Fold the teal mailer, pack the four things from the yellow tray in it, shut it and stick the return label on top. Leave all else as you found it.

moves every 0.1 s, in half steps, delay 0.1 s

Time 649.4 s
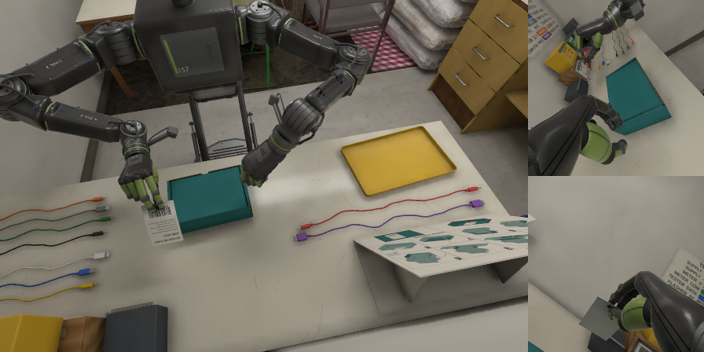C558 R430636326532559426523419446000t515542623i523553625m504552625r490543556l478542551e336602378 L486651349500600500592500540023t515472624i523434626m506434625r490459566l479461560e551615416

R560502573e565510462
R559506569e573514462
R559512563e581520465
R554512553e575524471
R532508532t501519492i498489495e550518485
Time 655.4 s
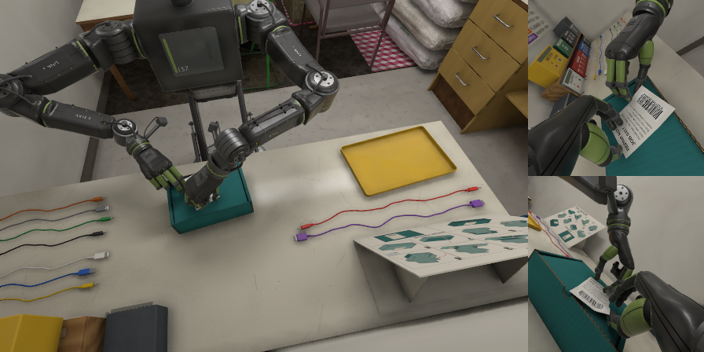C558 R427661348542581459558441444014t516535622i524565625m507564625r490541566l479540559e322608389 L447663342500600498592501540027t503477624i524434625m506435625r490459566l479461560e529619397

Rt498484503 L488514551t515497501
Rt498484503 L486514550t518494501
Rt497484503 L486514550t521492501m500497501
R501514496t497484503 L486514544t523489500e507498504
Rt496483503 L488516534t525487499e505500504
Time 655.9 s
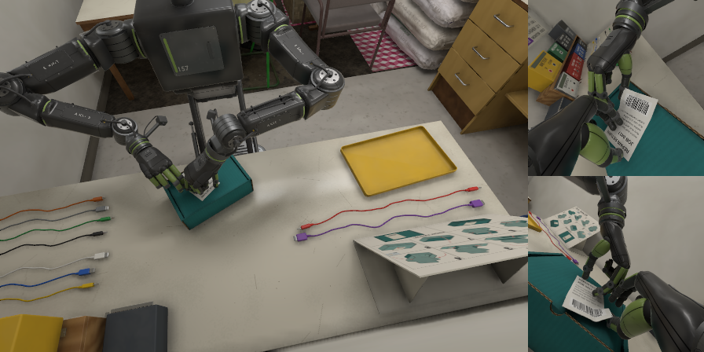C558 R427661349542581459558441444018t516532623i524565625m507564625r490541566l479540559e322608390 L445663352501600497592500540032t504481624i524433626m506434625r490459566l479461560e532618399

L491516524t526486498i499501500
Rt496483503 L492516514t527484498
Rt497482503 L493516502t523483497
Ri501504501 L496516491t516486496
Rt497480503i501505501 L505514476t505490497
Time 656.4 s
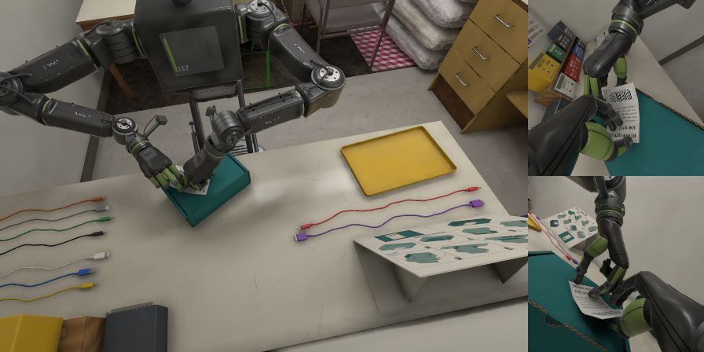C558 R427660349542581458558441444015t516533624i523562625m507564625r490541566l479540559e322608390 L444663353500600499592501540019t530469624i523434625m506435625r490459566l479461560e532618399

Rt497479503i501505501 L510514463t501494498
L514512452t497496499m500496501
R502518494502500501500t496478502 L518512443t493499500
Rt497477502i500499500 L520512435t494503501m500497502
Rt497476502 L524510424t487506502i501498500
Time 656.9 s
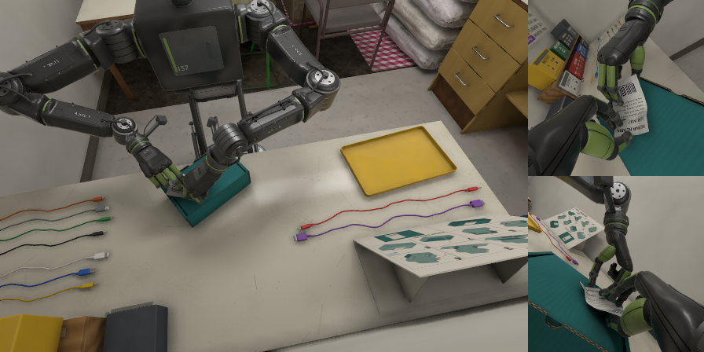C558 R427660349542581459558441444018t515532624i524566626m507564625r490541566l479540559e322608390 L446663341499600499592501539016t528466622i523436625m506433625r490459566l479461560e527619396

L520510437t487506502i501497501
Rt497475501 L513510468t488505502m500499501
Lt495503500i500496501m500502499
Rt496475501
Rt496475502 Li499496501m500502499
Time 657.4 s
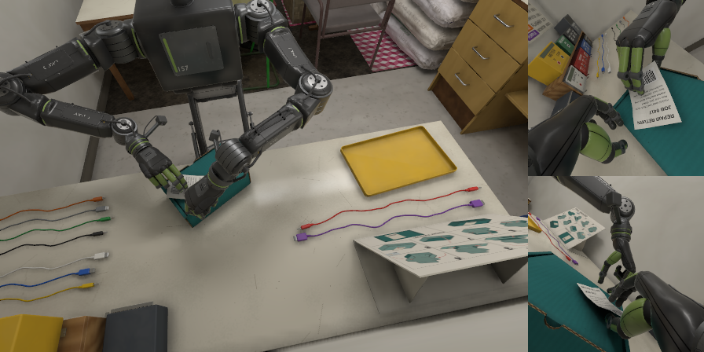C558 R428660348542581459558441444019t515531624i524565626m507564625r490541566l479540559e322608389 L449663333499600500592501540023t515472624i524435625m506433626r490459566l479461560e523620394

R495498495 L508494500t500509500i499486501m500492500
R486464490 L512466508i499485501
R475444487 L522442517i500490500m500493500e526464510
R468444487t499499500 L533436530500496500500i500500499
R466454486t502516499 L547440540500492500500i500504499
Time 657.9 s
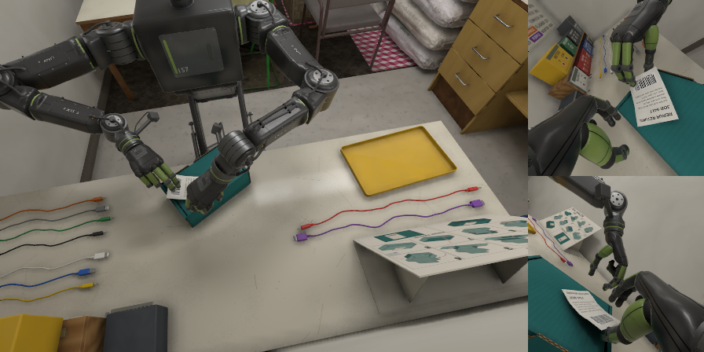C558 R422651345542581459558442443042t512508626i524565626m507564625r490541566l479540559e317602395 L453654335500600500591500541042t515481624i524421626m506425626r490459566l479461560e529614396

R466464480t503520499 L560446544500488500500
R465472476t502515498 L568454546500484500500i500502500
R463478475 L573460550500480500500
R463482475 L576468553502478501500
R465486478t500501500 L578474553502478501500e562484567
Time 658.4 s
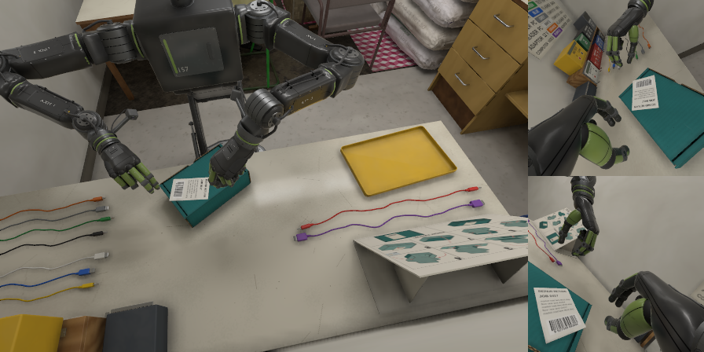C558 R412644338542581459558441443022t515528624i524565626m507564625r490541566l479540559e312600404 L472642348499600499583501556041t515481624i523425625m506425626r490459566l479461560e547609411

R465490478e488506521 L578480553501478498500e558484573
R465492476 L578484553501478498500e549490578
R465496476 L580488554502478501500e545496583
R465496476 L583490553502476501500
R474498482 L563496541502482501500
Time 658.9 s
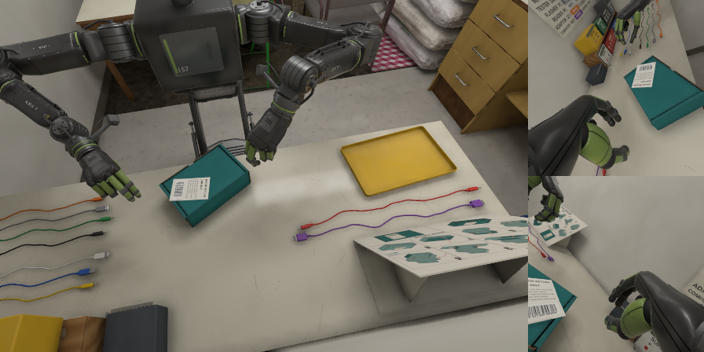C558 R402642332542581459558441444021t515529624i524565626m507564625r490541566l479540559e309600409 L494638362500600499569501573041t515481624i523425625m506425626r490459566l479461560e561607433

L528498520500492500500
L505500505
hold
hold
R499498502
